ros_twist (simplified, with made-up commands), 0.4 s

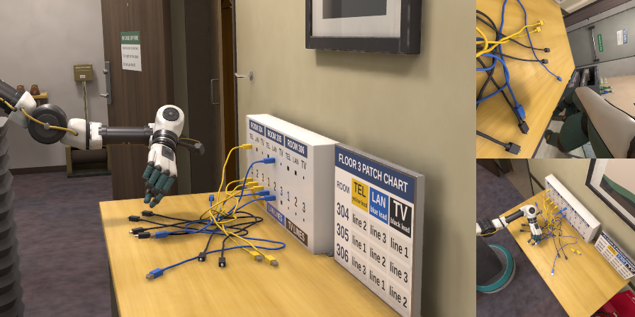R 502 -361 95, -52 -10 -85, 17 -98 1, 16, tips 15 25 124, 15 69 125, 7 43 74, -10 40 66, -21 39 59. Base. Camera 336 -1913 496, 24 95 -19, 97 -25 -2

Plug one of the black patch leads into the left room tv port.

twist: {linear: {x: -0.050, y: 0.097, z: -0.082}, angular: {x: -0.04, y: 0.21, z: 0.17}}
gripper: {position: 0.016}
thumb: {thumb_x: 0.000, thumb_y: 0.000, thumb_z: 0.000}
index: {index_x: 0.000, index_y: 0.000, index_z: 0.000}
middle: {middle_x: 0.000, middle_y: 0.000, middle_z: 0.000}
ring: {ring_x: 0.000, ring_y: 0.000, ring_z: 0.000}
little: {little_x: 0.000, little_y: 0.000, little_z: 0.000}
cmd_vel: {linear: {x: 0.000, y: 0.000}, angular: {z: 0.000}}
